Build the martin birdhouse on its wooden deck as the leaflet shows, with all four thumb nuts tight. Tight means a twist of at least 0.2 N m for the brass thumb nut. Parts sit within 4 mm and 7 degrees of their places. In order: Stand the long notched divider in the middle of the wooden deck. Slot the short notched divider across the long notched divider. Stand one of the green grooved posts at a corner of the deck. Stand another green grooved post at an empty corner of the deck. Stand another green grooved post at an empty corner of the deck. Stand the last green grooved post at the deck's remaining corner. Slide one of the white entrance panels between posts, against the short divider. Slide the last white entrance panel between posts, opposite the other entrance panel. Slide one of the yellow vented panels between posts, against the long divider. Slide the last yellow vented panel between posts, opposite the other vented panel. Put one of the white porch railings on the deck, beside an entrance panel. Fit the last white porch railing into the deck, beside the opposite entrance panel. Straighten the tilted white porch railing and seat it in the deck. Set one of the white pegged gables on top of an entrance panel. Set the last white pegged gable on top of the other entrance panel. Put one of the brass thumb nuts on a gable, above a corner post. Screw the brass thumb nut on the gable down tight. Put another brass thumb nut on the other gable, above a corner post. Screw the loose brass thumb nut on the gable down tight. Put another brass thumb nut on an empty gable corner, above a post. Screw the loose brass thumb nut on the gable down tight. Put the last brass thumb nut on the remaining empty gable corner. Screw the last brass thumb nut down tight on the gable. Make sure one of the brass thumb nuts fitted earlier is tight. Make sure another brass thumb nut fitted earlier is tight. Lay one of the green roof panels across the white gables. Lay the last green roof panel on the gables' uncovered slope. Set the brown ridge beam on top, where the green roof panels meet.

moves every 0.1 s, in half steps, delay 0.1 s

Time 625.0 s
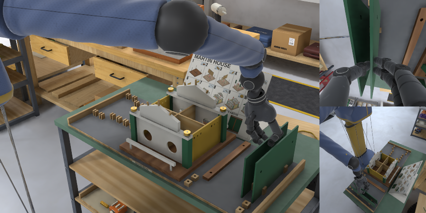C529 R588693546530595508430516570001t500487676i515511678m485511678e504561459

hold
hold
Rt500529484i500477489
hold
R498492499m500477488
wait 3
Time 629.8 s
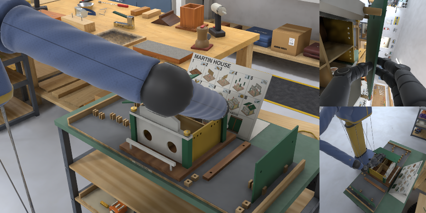C529 R508670606445511583486401504000t500490675i515512678m485512678e496593450

hold
hold
hold
Rt500523488i500473485
hold
R496498501
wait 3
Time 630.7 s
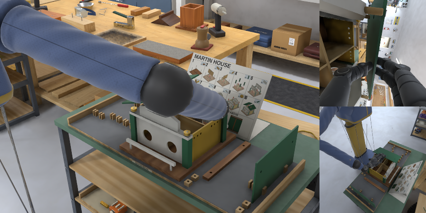C529 R508671606445511583486401504000t500490675i515511678m485512678e496593450

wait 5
R497502501501500503500
R495508502t500522489m500473485
R494510504499500502500
R497508503499500502500
R498506499
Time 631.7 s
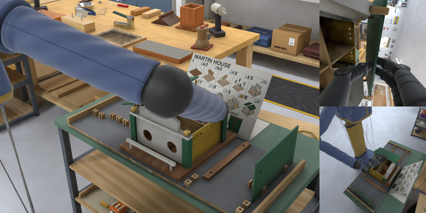C529 R507673607445511583488401505000t500490675i515511678m485512678e496595452

R499506497
R499506497
R501508496
R501510496
R499508497
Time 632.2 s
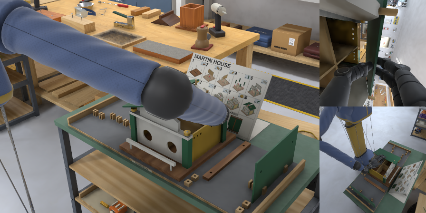C529 R508677606445510583488401504000t500490675i515511678m485512678e496597452

R498502499
R498498499
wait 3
Rt500511495i500485493m500486493
Rt500499500i500499500m500499500
Rt500498500i500501500m500501500
Rt500498500i500503500m500503500
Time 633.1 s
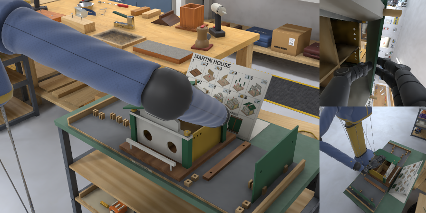C529 R508677606445510583488401504002t500488675i515513679m485513679e496597453

hold
Rt500499500
Rt500495501i500504500m500504500
Rt500493501
Rt500495501
Rt500497501
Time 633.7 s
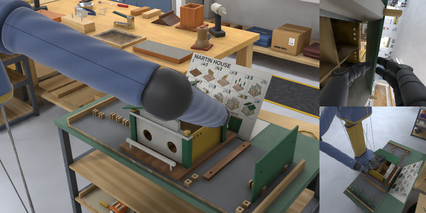C529 R508677606445510583488401504014t500481676i515518678m485518678e496597453

R499498497i500501500
R503496491
R509494480t500499500
R518492468
R522486463
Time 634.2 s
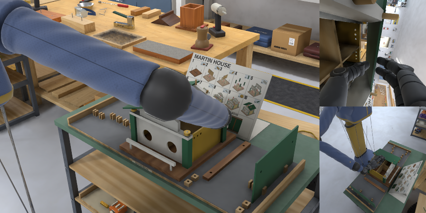C529 R511677602445510583488401504016t500480677i515519679m485519678e496596450

R518476466
R512454479
R505426491
R498410499e499460478
R496408501
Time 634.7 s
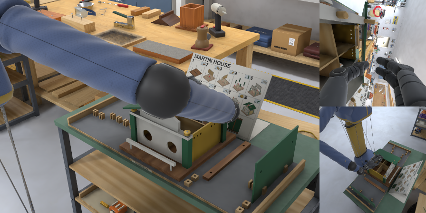C529 R515663596445510583488401504017t500479677i515519679m485519678e494588443

R497422501
R498448499
R497470501
hold
hold
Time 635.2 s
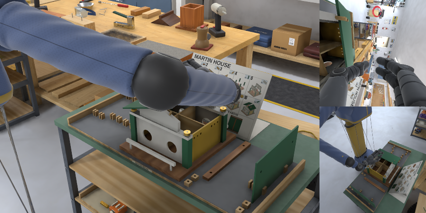C529 R515650597445510583488401505017t500479677i515519679m485519678e493583439

hold
hold
B499499500
B496496500
B490491500
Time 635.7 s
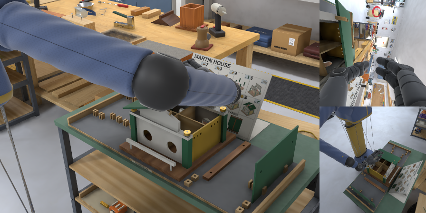C529 R515651596445510583488401504017t500479677i515519679m485519678e493583438

B485486500
B480482500
B475478500
B471474500
B467471500
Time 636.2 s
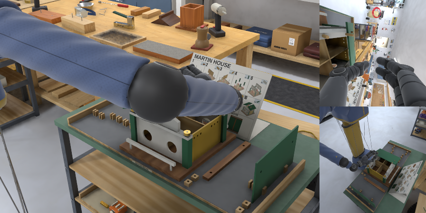C529 R513650579445510583488401504017t500479677i515519679m485519678e492583422

B463468500
B459465500
B457462500
B455460500
B453459500
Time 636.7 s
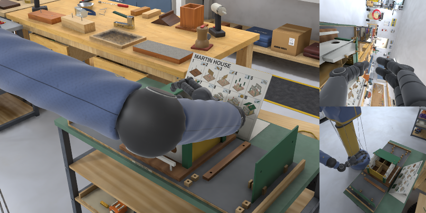C529 R510650549445510583488401504017t500479677i515519679m485519678e488583392

B452458500
B452458499
B453458499
B453459500
B454460500
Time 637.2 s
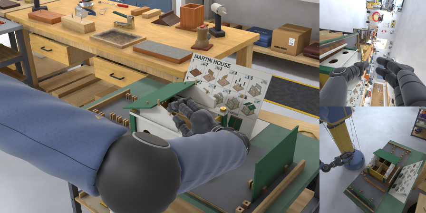C529 R506650515445510583488401504017t500479677i515519679m485519678e485583358

B457462500
B460464500
B462467500
B465470500
B470473500
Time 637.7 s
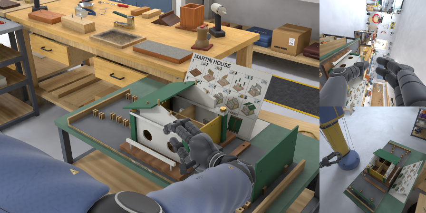C529 R503651486445510583488401504017t500479677i515519679m485519678e482583329

B474477500
B478482499
B484486500
B489490500
B494495500
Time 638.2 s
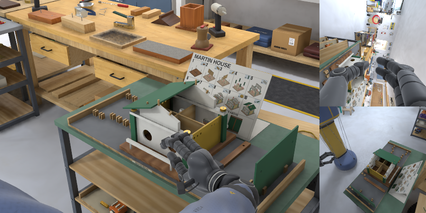C529 R501650471445510583488401504017t500479677i515519679m485519678e480583315

hold
hold
hold
hold
hold
